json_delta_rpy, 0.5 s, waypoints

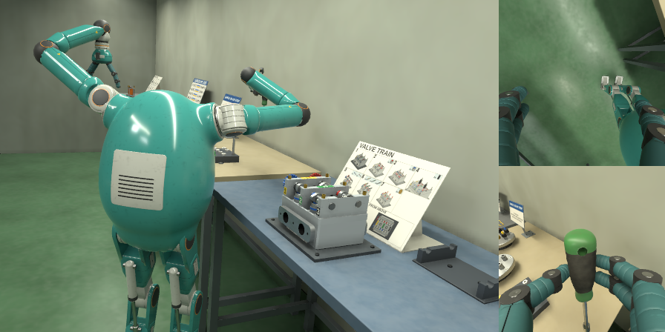R 605 -263 1252, 91 -19 -37, -20 -98 0, 25, tips 0 -21 145, 12 21 146, -12 21 146. L 338 430 1255, 0 0 -100, 0 -100 0, 126, tips 0 75 145, 12 -74 147, -12 -74 147. Base. Camera -1420 -565 1400, 96 17 -24, 19 -98 7

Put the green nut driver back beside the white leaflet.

{"right": {"position": {"x": -86.4, "y": -135.4, "z": -88.2}, "rotation": {"roll": 17.8, "pitch": 24.9, "yaw": -4.1}, "grip": 0.08, "thumb": {"thumb_x": 0.0, "thumb_y": 28.1, "thumb_z": -12.8}, "index": {"index_x": 0.0, "index_y": -23.0, "index_z": -9.4}, "middle": {"middle_x": 0.0, "middle_y": -23.8, "middle_z": -9.7}}, "left": {"position": {"x": -0.3, "y": -0.2, "z": 0.2}}, "base": {"forward": 0.1, "left": 0.1, "turn_left": 0.0}}
